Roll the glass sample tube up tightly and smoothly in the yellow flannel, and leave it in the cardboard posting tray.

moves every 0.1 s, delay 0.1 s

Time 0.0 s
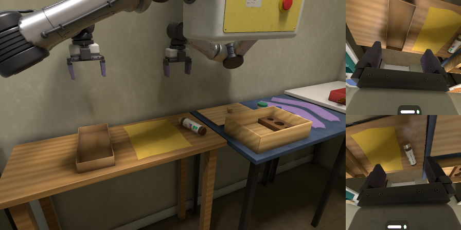C524 R504554481500600500591500542094e573538513 L422545437500600500591500542094e419510356

hold
B500504500
B500514500
B500529500
B500543500
B500555500
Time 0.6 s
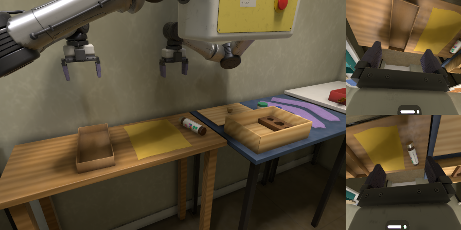C524 R498554478500600500591500542094e568538510 L416546434500600500591500542094e414510354

B500561500
B501564500
B501563500
B500559500
B500551500
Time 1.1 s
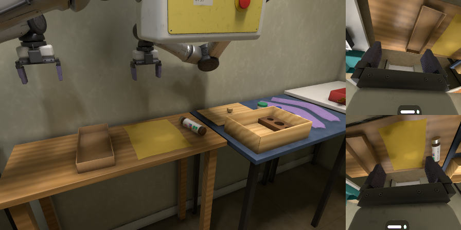C524 R468554465500600500591500542094e540538498 L386545421500600500591500542094e386510341

B500539500
B500525500
B500510500
hold
hold
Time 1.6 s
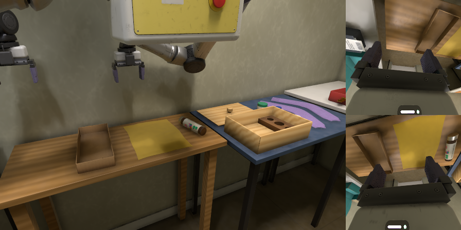C524 R455554458500600500591500542094e524538490 L372545415500600500591500542094e370510334

hold
hold
hold
hold
hold
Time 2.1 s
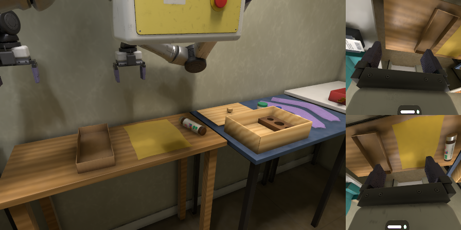C524 R456554459500600500591500542094e524538491 L373545415500600500591500542094e370510334

R500498500 L500498500
R500492500e500492500 L500492500e500492500
R500484500e500484500 L500484500e500484500
R499477500e499478500 L499477500e500478500
R500473500e498477501 L500473500e499477501
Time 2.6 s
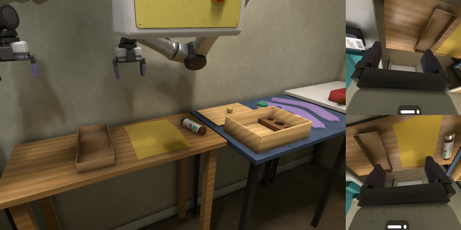C524 R456548458500600500591500542094e524532491 L373540415500600500591500542094e370505334

R500474500e499477501 L500474500e499477501
R500477500e500478500 L500477500e500478500
R500479500e500478500 L500479500e500478500
R500479500e500478500 L500479500e500478500
R500479501e501479500 L500479500e500478500
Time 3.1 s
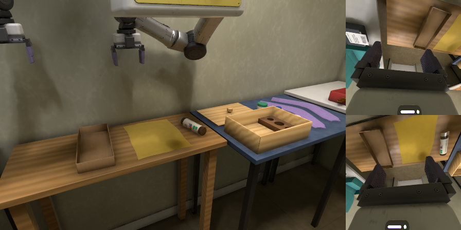C524 R456536458500600500591500542094e524521491 L373527415500600500591500542094e370493334

R500480500e501479500 L500480500e500479500
R500484500e502480499 L500484500e501480499
R500491500e503486499 L500491500e501486499
hold
hold
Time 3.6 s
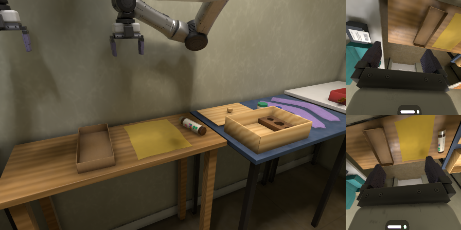C524 R455529459500600500591500542094e524513491 L373521415500600500591500542094e370485334

hold
hold
R507505499500499500476e507496506 L506507500500503500460
R515513498e516492513 L514516499500507500460
R526522498500498500500e525487521 L524528498500512500460
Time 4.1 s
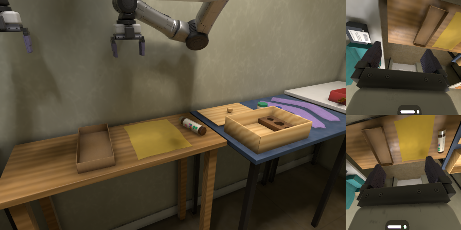C524 R458532458500600500590500543091e527511493 L375524415500600500593500538088e371486334

R533528497500497500500e530482525 L531535497500515500460
R537532497500497500500e533481524 L535540496500517500462
R539534496500497500500e536490514 L536540496500518500500
R540535496499497500500e539502503 L537540495500518500500
R540535495499497500500e542508496 L539539495500517499500
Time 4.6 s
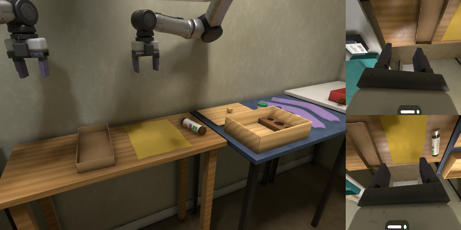C524 R477548456500600500588500547070e545506501 L392544413499600500600501509043e375493333

R540535495500497500500e541507494 L541537494500517499500
R540535496500496500500e543508489 L542535493501517500500
R540535496500496500500e544508486 L543534492501517500500
R540535495500497500500 L544533491500518500500
R539534495500497500500 L544532491500518500500
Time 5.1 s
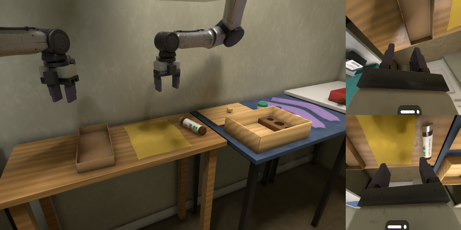C524 R497566454500600500585500553070e567510496 L414562409500600500597500478041e385505334

R539534496500497500500 L544530491500518500500
R540534496500497500500 L546529489500517499500
R540535496500497500500e530496490 L547529489500517500500
R538533496500497500500 L547529489500517500500
R534530497500497500500 L546528490500517500500
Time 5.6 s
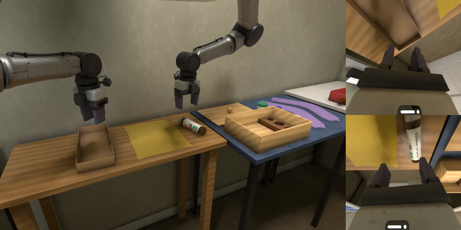C524 R517584452500600500582500557070e583509490 L438578404500600500586500449041e398516334

R527524497500497500500 L544527490500516500500
R519516498 L541525490500515500500
R509508499 L532520493500512499500
R503503500 L523514495500508499500
L511507498500504500500
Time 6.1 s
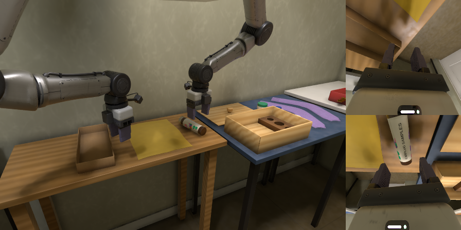C524 R526592451500600500581500559070e589508487 L457589400500600500571500430041e409523336

hold
L500500500
hold
R499501501
R497505505
R493511511
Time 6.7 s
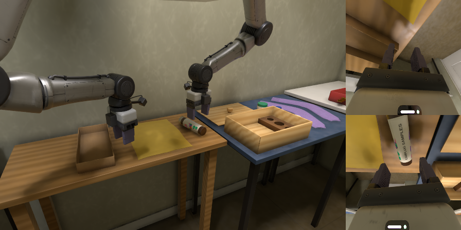C524 R526592451500600500581500559070e589508487 L458590399500600500570500429041e410523336

R489519517500499500500
R487525519e482506506
R490528514
R495528508500500500468
R500524502
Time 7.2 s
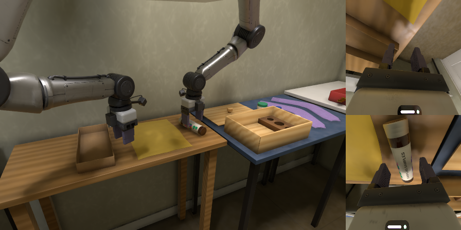C524 R521605459500600500580500560070e581512488 L457590400500600500571500429041e410524336

R501517500
R500508500
R500503500
hold
hold
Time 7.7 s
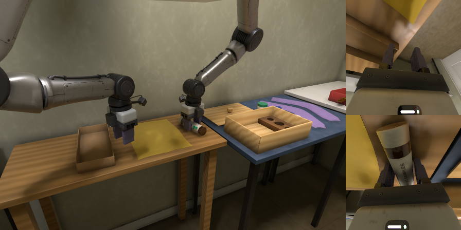C524 R521610459500600500580500560041e580514487 L458590399500600500571500429041e410524336

hold
hold
R500500500500500500497
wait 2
R497491499500495500500
R494482497500490500500
R490480495500487500500
R486484494500485499500e485496511
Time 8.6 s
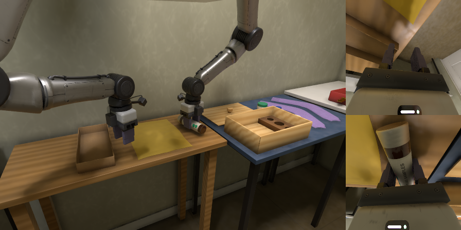C524 R520606458500600500576500565040e580513488 L458590399500600500571500429041e410524336

R482490491500483499500e478499510
R479495490500482500500e474502507
R478499489500482500500
R478500489500482500500
R478500489500482500500
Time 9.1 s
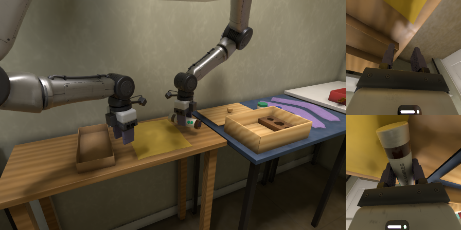C524 R510602453500600500551500586040e566514492 L458590399500600500571500429041e410523336

R478500489500482500500
R477500488500481500500
R477499489500481500500e468501503
R477499489500482500500e467500503
R478500489500482500500
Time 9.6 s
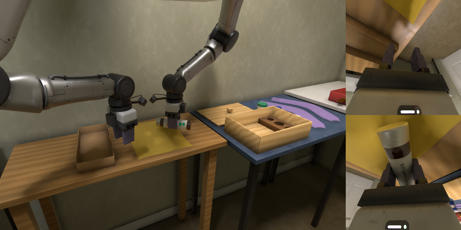C524 R498602447500600500519500598040e551515493 L458590399500600500571500429041e410523336

R478500488500482500500
R478500489500482500500
R478500489500482500500
R479501491500482500500
R483505491499482500500
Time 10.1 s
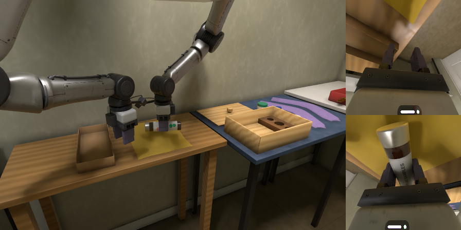C524 R488602442500600501490499600040e538515492 L458590399500600500571500429041e410523336

R487509493500483500500e482502492
R493513496500486500500e493507490
R498515498500489500500e498507491
R501513500500493500500e499505494
R500507501
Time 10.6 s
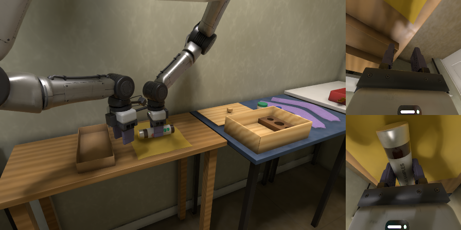C524 R482608439500600500462500593040e531518487 L458590399500600500571500429041e410523336

R500503500
hold
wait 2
R500500501500500500516
hold
R500500500
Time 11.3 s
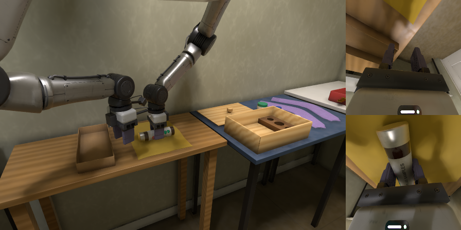C524 R482609439500600500461500592040e531518487 L458590399500600500571500429041e410523336

hold
hold
hold
R500498500 L500501500500501500500
R500490500 L503504501500508500500
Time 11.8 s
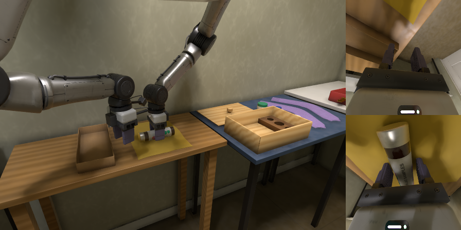C524 R482609439500600500461500592056e531518487 L458590399500600500571500429041e410523336

R500481500500500500485 L506508502500515500500
R502475500500499500500 L508511504500519500500
R506474498500497500500 L508512504500520500500
R515482493500491500500 L509511503500520500500
R525493489500485500500e516502502 L509511503500520500500
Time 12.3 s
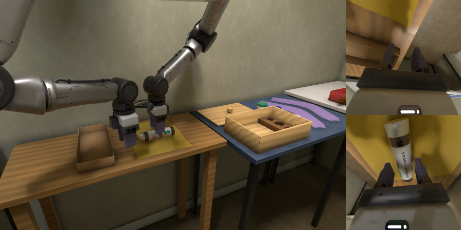C524 R484599439500600500458500591042e533514492 L461595401500600500548500412041e408526343

R531501485500482499500e523508496 L509511503500520500500
R534504484500482499500e529512492 L509511503500520500500
R533506484500481500500e532513489 L508511503499520500500
R535509483500481500500e536514486 L508511503499520500500
R537513483500482500500e537514483 L509511503500520499500
